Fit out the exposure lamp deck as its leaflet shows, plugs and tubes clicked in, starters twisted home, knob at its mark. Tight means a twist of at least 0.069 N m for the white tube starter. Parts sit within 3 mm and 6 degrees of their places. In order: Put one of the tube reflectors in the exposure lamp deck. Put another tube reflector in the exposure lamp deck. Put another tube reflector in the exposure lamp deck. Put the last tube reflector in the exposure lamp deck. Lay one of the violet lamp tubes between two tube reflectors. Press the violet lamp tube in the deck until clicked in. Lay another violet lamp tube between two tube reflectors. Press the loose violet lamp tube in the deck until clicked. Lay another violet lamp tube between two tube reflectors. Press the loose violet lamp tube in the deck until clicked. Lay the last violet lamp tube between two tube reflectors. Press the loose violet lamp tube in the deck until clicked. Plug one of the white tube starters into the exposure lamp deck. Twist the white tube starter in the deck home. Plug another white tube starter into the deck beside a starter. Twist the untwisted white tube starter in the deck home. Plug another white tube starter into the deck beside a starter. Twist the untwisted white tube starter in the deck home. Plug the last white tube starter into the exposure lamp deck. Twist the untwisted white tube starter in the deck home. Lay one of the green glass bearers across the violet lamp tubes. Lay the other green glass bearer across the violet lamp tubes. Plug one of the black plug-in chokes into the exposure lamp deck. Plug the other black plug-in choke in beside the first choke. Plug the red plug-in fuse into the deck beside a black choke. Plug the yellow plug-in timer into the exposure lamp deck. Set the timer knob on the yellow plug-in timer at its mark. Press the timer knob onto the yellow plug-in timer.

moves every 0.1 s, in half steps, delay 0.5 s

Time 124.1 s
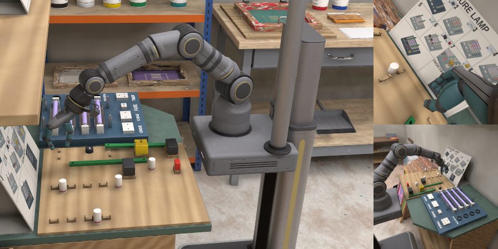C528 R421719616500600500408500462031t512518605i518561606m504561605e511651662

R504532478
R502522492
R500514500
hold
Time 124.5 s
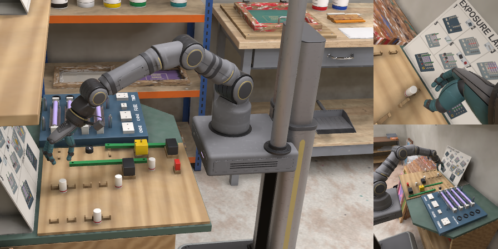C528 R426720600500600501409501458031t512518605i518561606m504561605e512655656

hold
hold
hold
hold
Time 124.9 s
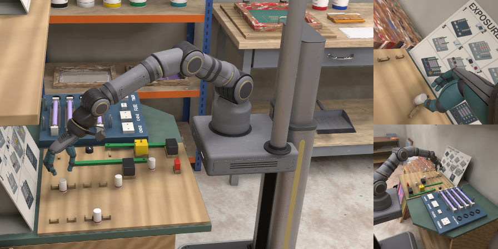C528 R427724594500600500409500458031t512518605i518561606m504561605e511658653

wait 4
R501514502
R501530502
R501542502
R499544502
R499538502
R499530502
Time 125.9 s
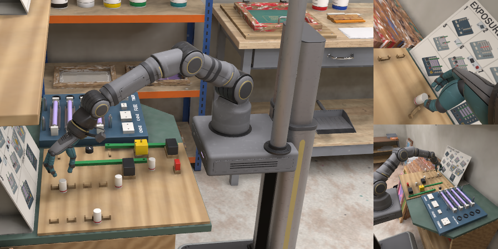C528 R427725594500600500410500457031t512518605i518561606m504561605e511658653

hold
hold
hold
hold
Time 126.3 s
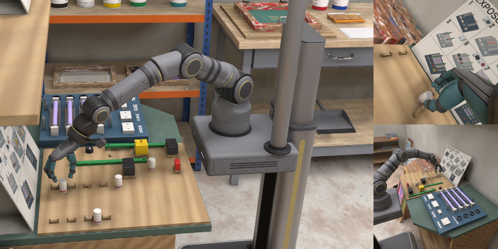C528 R427730594500600500410500457031t512518605i518561606m504561605e511660652

R499500502t500503500i500496500m500497500
R499502502t500505500i500494500m500492500
Rt500505500i500494500m500495500
Rt500505500i500494500m500495500
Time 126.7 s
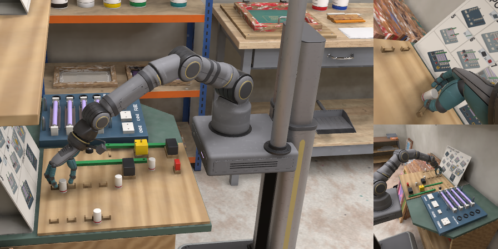C528 R427734594500600500410500457031t512518605i518561606m504561605e510661651

Rt500504500i500495500m500496500
R499494502t500504500m500496500
R499478504t500501499i500497499m500500499
R500456506t501507498i499495498m500499499
R501430517t501512496i499492497m500497498
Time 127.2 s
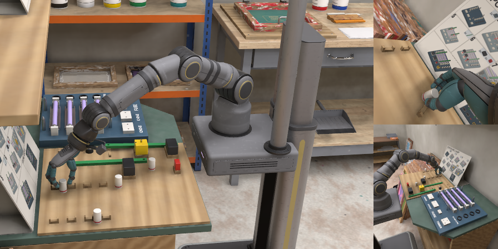C528 R427735594500600500410500457021t513522605i518556606m504555605e510662651

R502412536501498498500m500497499
R501412573t501508498i500494498e523434547
R501426613500496500500
R504452647500496500500
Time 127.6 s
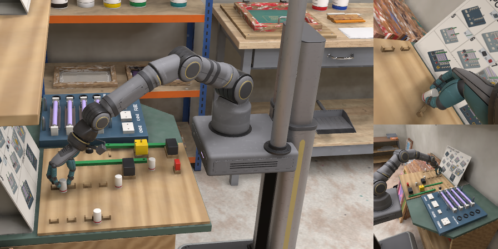C528 R427733594500600500410500457016t513523605i518552606m504553605e510661652

R505474664500496500500t501508498
R504490673501496498500t501510497i499493498
R503496676501494498500t501511497i499492498m500497499
R505498677t501512497
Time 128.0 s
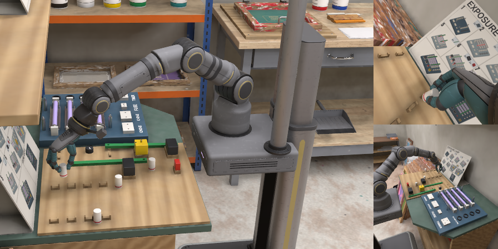C528 R427722599500600500410500457014t513525604i518552605m504553605e512654656

R505498677500494500500i500491497m500496499
R505500677502494501500t501508498i500493498m500497499
R503500676502494501500
R503500678501494498500i499494498
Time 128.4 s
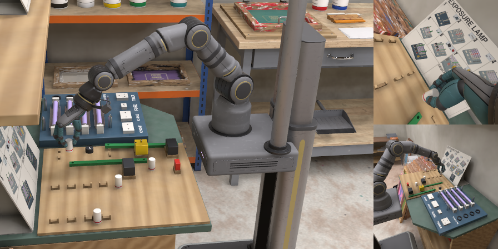C528 R428716627500600500411500455014t513525604i518551605m504553605e517641674

R503498678501494498500
R503500676500494500500
R503500676500494500500
R505500677500494500500
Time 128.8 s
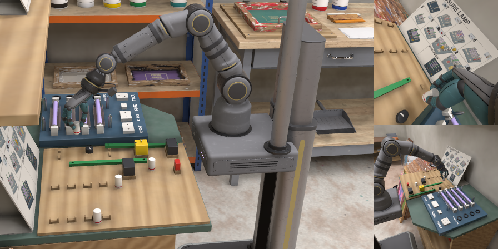C528 R428716652500600500412500452014t513525604i518551605m503553605e519637685

R503498676500494500500
R504500673500494500500t501510497i500493497
R504500666500494500500t501511497i500492497m500497499
R504500654t501513496i499491497m500496499
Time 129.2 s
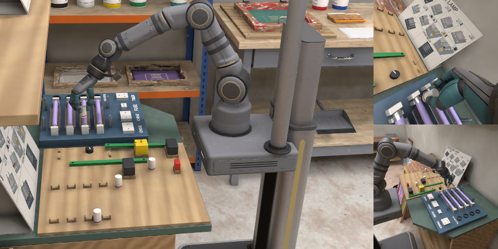C528 R429716684500600500414500449014t513525604i518551605m503553605e521637700

R503500643502496501500
R504506626
R503512607
R504526585
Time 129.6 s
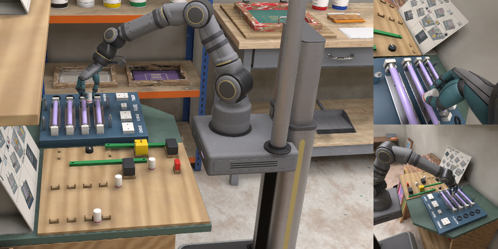C528 R429716708500600500415500447014t513525604i518551605m503553605e520639708

R502536561500498500500
R500542535
R499538518
R498526506
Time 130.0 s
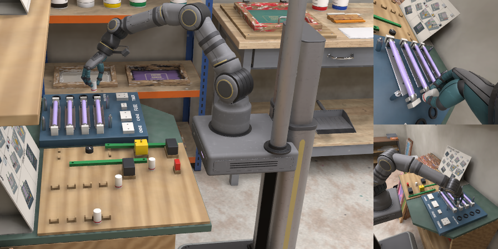C528 R430716735500600500417500444014t512525604i517551605m503552605e517647719

hold
hold
hold
hold
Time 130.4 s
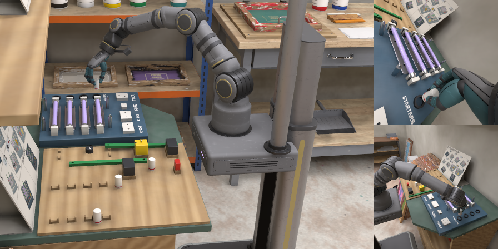C528 R431721744500600500418500443014t512525604i517551605m503552605e515652723

R500500500
hold
hold
hold
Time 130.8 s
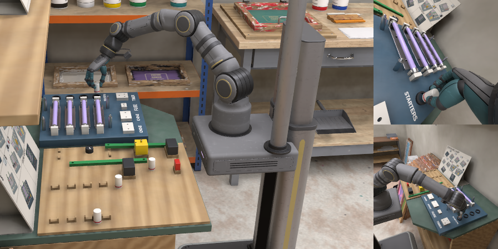C528 R430724745500600500418500443014t512525604i517551605m503552605e514653724

hold
R499500498
hold
Rt500512496i500491497m501496498
R501500498
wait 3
R501510498
R501520498499500502500
R501524498
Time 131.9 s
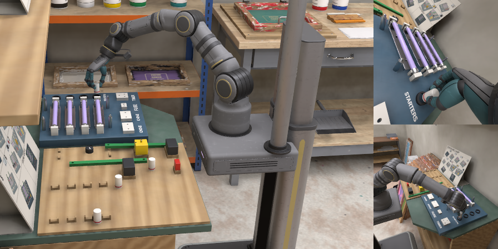C528 R430724745500600500418500443014t512525604i518551605m504553605e514653724

R500520500
R500514500
hold
hold
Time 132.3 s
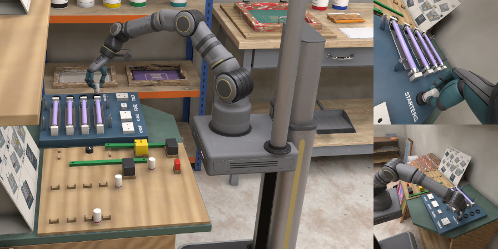C528 R430725745500600500418500443014t512525604i518551605m504553605e514653724

R500500500
Rt502512496
hold
hold
